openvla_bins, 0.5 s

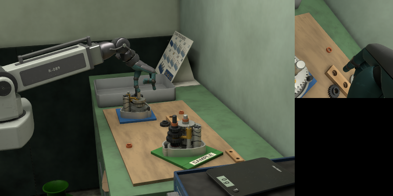R -4 -43 1825, 6 98 21, 93 -14 34, 35, tips 15 10 122, 15 85 123, 6 36 87, -8 31 78, -18 32 70. Base. Camera 695, -4 -95 -31

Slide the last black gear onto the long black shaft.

142 133 121 140 195 153 97 128 128 128 128 128 128 128 128 128 128 128 128 128 128 128 128 128 128
